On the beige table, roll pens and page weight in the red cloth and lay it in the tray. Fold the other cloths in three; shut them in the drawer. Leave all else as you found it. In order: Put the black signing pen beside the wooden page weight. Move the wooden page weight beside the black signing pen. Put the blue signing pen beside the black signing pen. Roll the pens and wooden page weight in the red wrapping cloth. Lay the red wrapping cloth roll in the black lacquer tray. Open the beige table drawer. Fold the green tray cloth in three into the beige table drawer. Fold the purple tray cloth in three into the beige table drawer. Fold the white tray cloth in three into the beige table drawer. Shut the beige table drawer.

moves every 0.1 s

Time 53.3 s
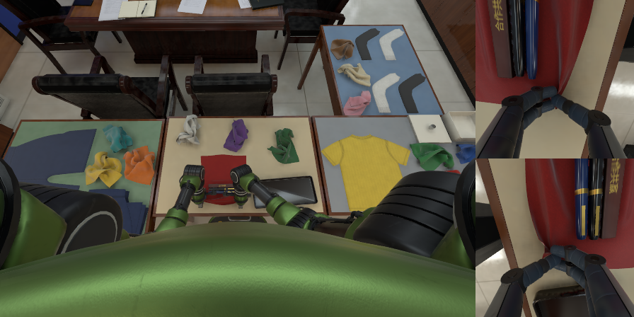C569 R504754290500600500500500600000t500501638i512502642m488503642e552655251 L454754292500600500500500400000t500504640i512494644m488494643e443654236 E500569

R500500501 Li500516492
R501500500i500486493m500486493
Rt500515491m500486493 Lm500516493
hold
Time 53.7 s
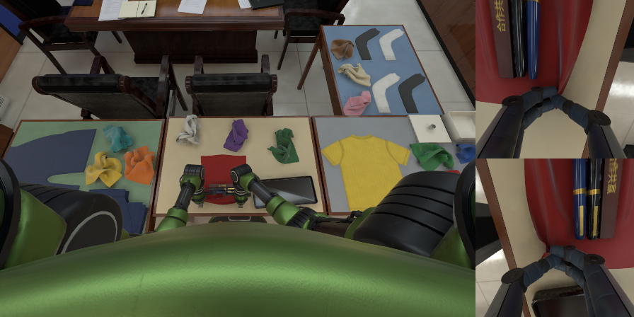C569 R504754291500600500500500600000t500501639i512502643m488502643e552655252 L454754292500600500500500400000t500503640i512494644m488495643e443654236 E500569

Ri500486493m500486493
Ri500485492 Lt500482489i500517491
Rm500485492
Rt500516490 Lt500481489m500515492
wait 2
Lm500516492
hold
R500498499 L500498499
R500496500 L500496499
R500494500 L500494500
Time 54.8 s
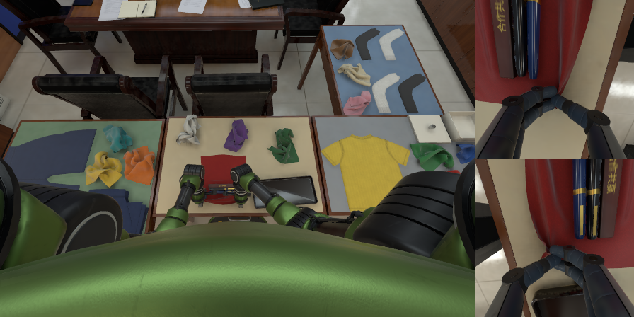C569 R504754291500600500500500600000t500501639i512501643m488502643e552655251 L454754292500600500500500400000t500503640i512494644m488495644e443654236 E500569

R500493501 L500494500
R500492501 L500492500
R500491502 L500491501
R500490502 L500490502
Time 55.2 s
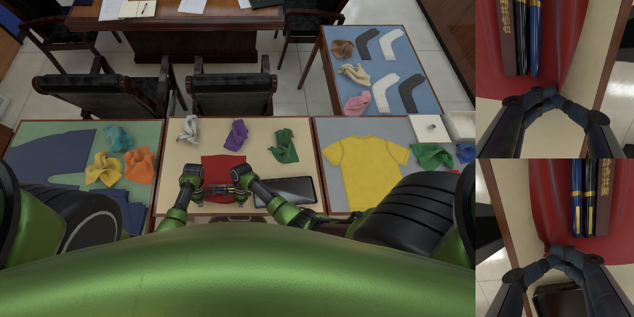C569 R504751292500600500500500600000t500501639i512501643m488502643e552655251 L454752292500600500500500400000t500503640i512494644m488495644e443654235 E500569

R500490503 L500489502
R501490503 L500489503
R501490505 L500490504
R501490506 L500491505
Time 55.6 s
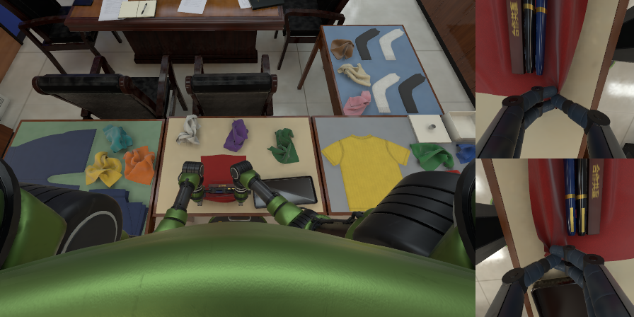C569 R504748293499600500500500600000t500501639i512501643m488502643e553655250 L454748293500600500500500400000t500503640i512494644m488495644e443654235 E500569

R500490507 L501491505
L501492504
R500496503
hold
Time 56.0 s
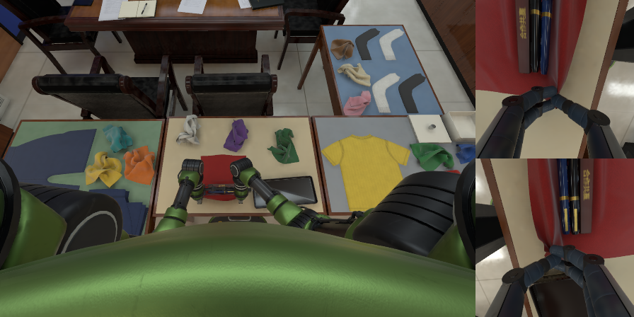C569 R504746295499600500500500600000t500501639i512501643m488502643e553655251 L454746295500600500500500400000t500503640i512494644m488495644e443654235 E500569

hold
hold
R501496504 L500497504
R501493509 L499494509
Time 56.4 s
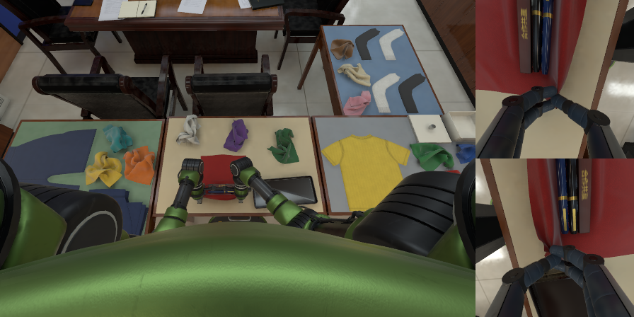C569 R504745296500600500500500600000t500501639i512501643m488502643e552655251 L454745296500600500500500400000t500503640i512494644m488495644e443654235 E500569

R501491513 L499492514
R501491515 L499491515
R501494516 L499494516
R501497517 L499497518
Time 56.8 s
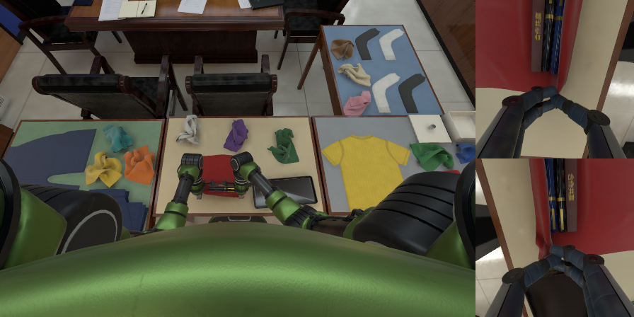C569 R504743301499600500500500600000t500501639i512501643m488502643e551654253 L454743301500600500500500400000t500503640i512494644m488495644e444654239 E500569

R501500518i500485492 L500500519
R501501518 L500500518
R501501513t500493507i500502504m500502504 L500500513
R500500507i500503504
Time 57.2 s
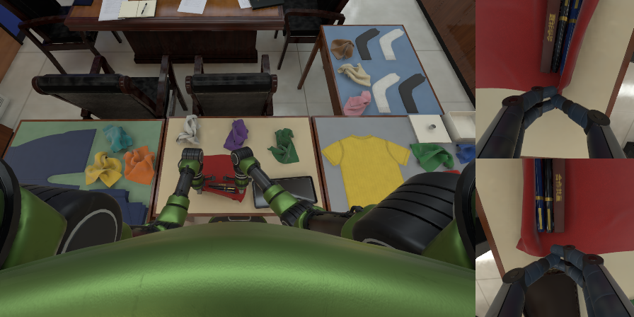C569 R504743306499600500500500600000t500498642i512503646m488504645e549654257 L454743306500600500500500400000t500503640i512494644m488495644e445655244 E500569

Rt500495505
Rt500507496i500491496m500492496
Rt500501500i500497499m500497499 L500499499
Rt500498501i500499499m500499499
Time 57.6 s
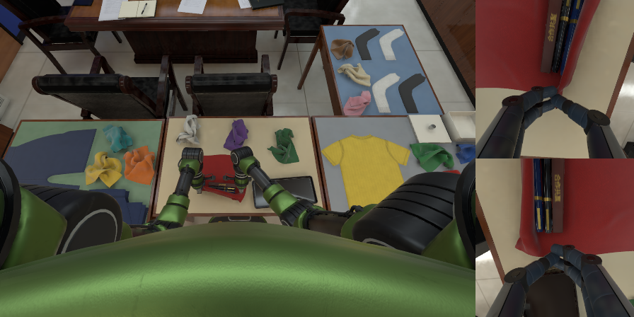C569 R504743307500600500500500600000t500498644i512503646m488503646e548654258 L454743307500600500500500400000t500503640i512494644m488495644e445655245 E500569

hold
Rt500497501i500500499m500500499
Rt500498501
Rt500498500m500499499
Rt500499500i500499500
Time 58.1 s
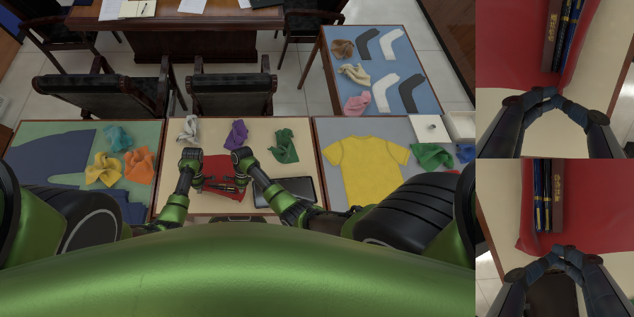C569 R504743307500600500500500600000t500498644i512504646m488504646e548654258 L454743307500600500500500400000t500503640i512494644m488495644e445655245 E500569

hold
R501499498t500497501i500501500m500501500 L501501500
R502497495501500500500t500489502i500509501m500509501 L501503502
R503496491502500500500t500478502i500520501m500520501 L501505504
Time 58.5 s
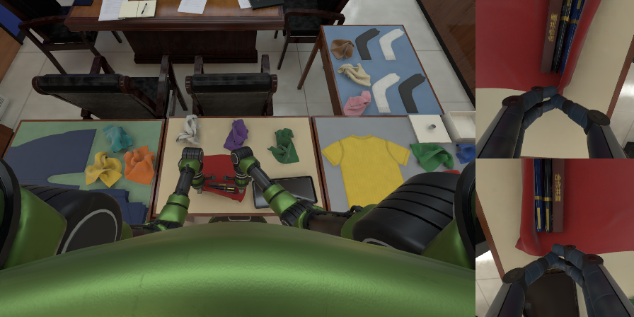C569 R504743306500600500500500600000t500495644i512506646m488506646e549654257 L454744307500600500500500400000t500503640i512494644m488495644e445655245 E500569

R504495489503500500500t500475502i500524501m500523501 L502507506
R504495488503500500500i500517500m500517500 L502507506
R504495488503500500500 L502507507
R503496488503500500500 L502507506
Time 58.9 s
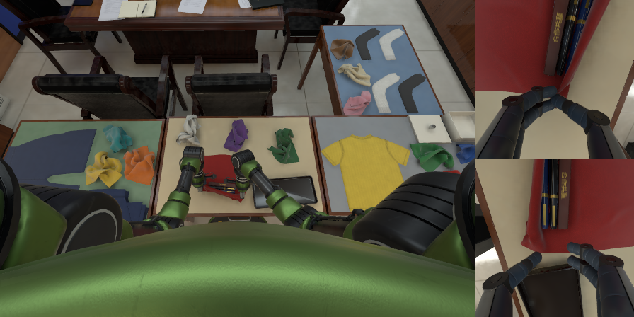C569 R505741303500600504500496600040t500471646i512528647m488528647e552654252 L454746309500600500500500400000t500503640i512494644m488495644e445655249 E500569

R502497488m500501500 L502507507
R501498489t500501500i500500499 L502507507
R500499489m500499500 L502507506
R500500489 L502506506
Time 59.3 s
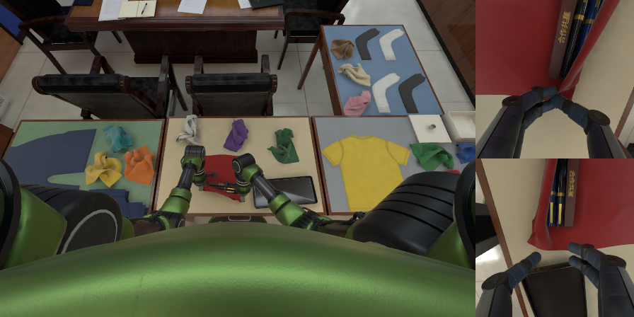C569 R506741299500600505500495600041t500471646i512528646m488528647e554655249 L455749312500600500500500400000t500503640i512494644m488495644e445655252 E500569

R500500489 L502506506
R500500490 L501505506
hold
hold
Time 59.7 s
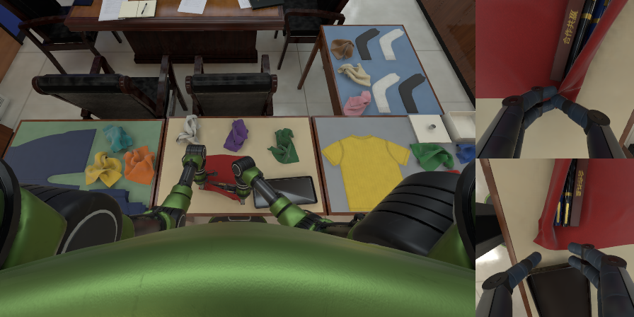C569 R506741297500600505500495600040t500471646i512528646m488528647e555655247 L455750314500600500500500400000t500503640i512494644m488495644e446654256 E500569

L500500500
hold
hold
hold
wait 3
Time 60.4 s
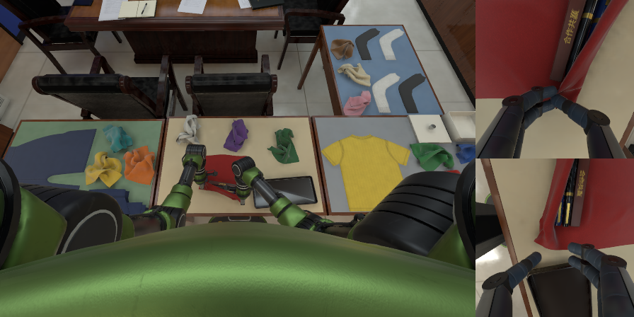C569 R506741296500600505500495600040t500471646i512528646m488528647e555655247 L455751314500600500500500400000t500503640i512494644m488495644e446654256 E500569

R499503495499500500500t500501500
R497508491498500500500i500499501m500499500
R496511487497500500500
R495512486497500500500i500499500
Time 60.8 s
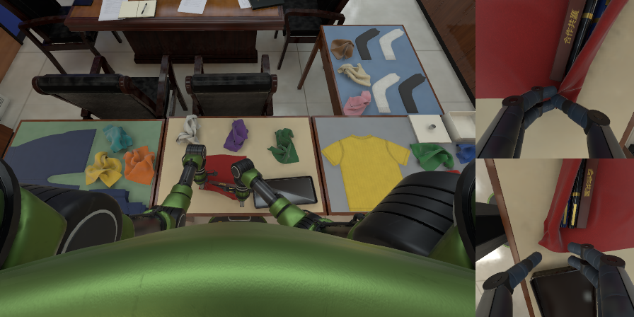C569 R505743294500600503500497600039t500472646i512528647m488527647e555655247 L455751314500600500500500400000t500503640i512494644m488495644e446654256 E500569

R495512486497500500500
R495513487
R496513489498500500500
R498513493
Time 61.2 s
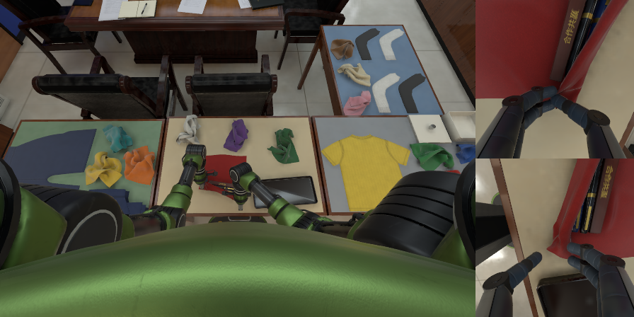C569 R503748290500600500500500600038t500472646i512527646m488527647e554655248 L455751314500600500500500400000t500503640i512494644m488495644e446654256 E500569

R499513496
R499513498
R499511498
R500509498
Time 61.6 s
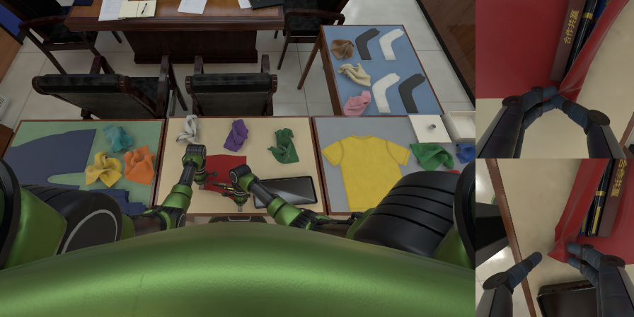C569 R503752289500600500500500600038t500472646i512527646m488527647e553655250 L455751314500600500500500400000t500503640i512494644m488495644e446654256 E500569

R500508499
R500507499t500501500
R500505500t500506498i500497499m500496499
R500502501t500504500i500497500m500496500
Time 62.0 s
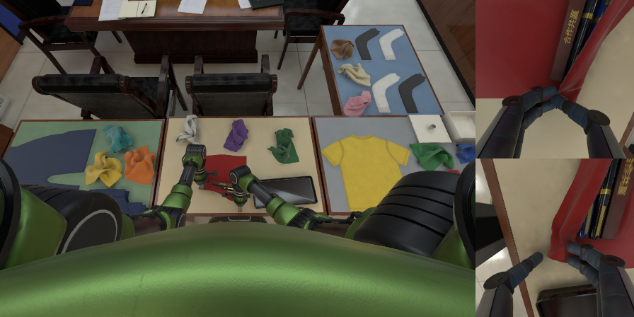C569 R503754289500600500500500600034t500475645i512526646m488525646e552655251 L455751314500600500500500400000t500503640i512494644m488495644e446654256 E500569

R500501502t500506498i500495499m500495499
R501500502t500514495i500489497m500489497
R501500502t500501500i500500501m500499500
R500500502t500508498i500494499m500493499
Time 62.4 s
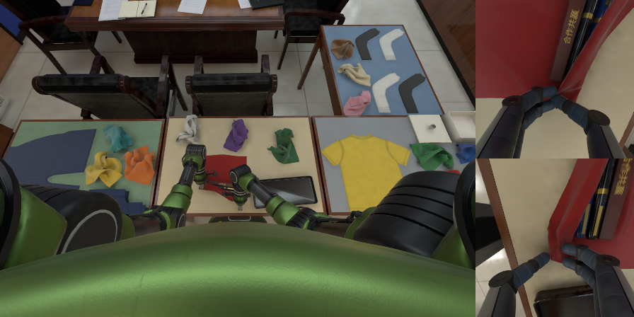C569 R503754290500600500500500600020t500482643i512520645m488519645e552655251 L455751314500600500500500400000t500503640i512494644m488495644e446654256 E500569

R500500502t500517493i500486495m500486495
R500500502t500526487i500478491m500479491
Rt500520490i500482493m500482493
R500500502t500509497i500490497m500491498
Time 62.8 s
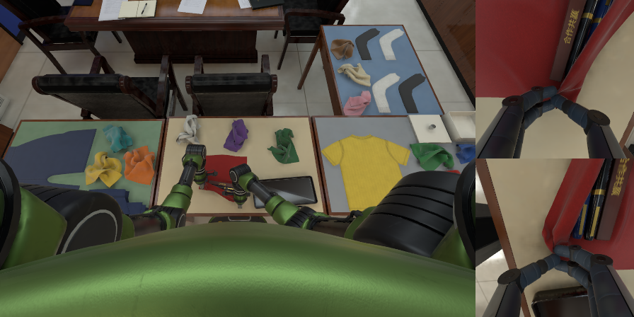C569 R503754291500600500500500600000t500499637i512508641m488504640e551654252 L455751314500600500500500400000t500503640i512494644m488495644e446654256 E500569

Rt500503501i500494500m500497501
Rt500498503i500498501m500501502
Rt500496503i500499501m500502502
R501499499t500495504i500500501m500502502
Rt500495503i500501501m500503502
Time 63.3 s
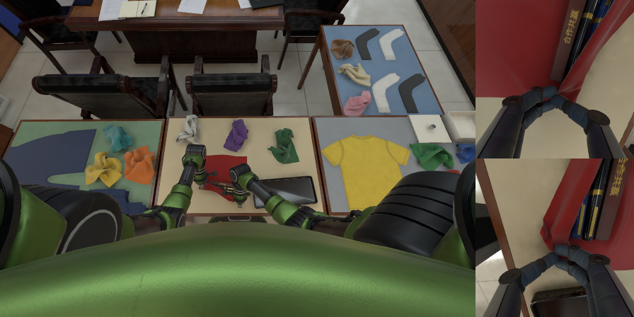C569 R503754291500600500500500600000t500495641i512508644m488507644e551654252 L455751314500600500500500400000t500503640i512494644m488495644e446654256 E500569

Rt500496503i500502502
Rt500497502m500502501
Ri500502501m500502501
hold
Rt500499501
hold
hold
Rt500499500
hold
hold
Rm500501501
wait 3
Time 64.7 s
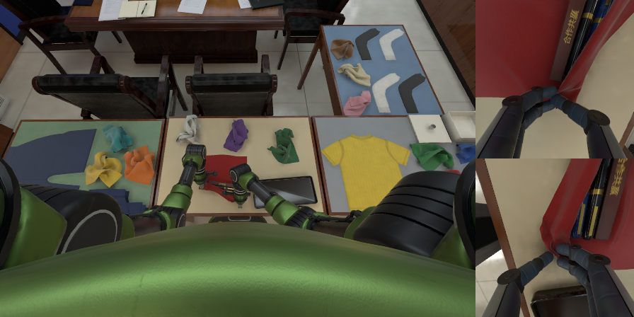C569 R503754291500600500500500600004t500489645i512511646m488510646e551654252 L455751314500600500500500400000t500503640i512494644m488495644e446654256 E500569

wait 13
Rt500507497i500495498m500495498
Rt500517492i500487495m500487495
Rt500525485i500480490m500480490
Rt500522486i500481490m500482490
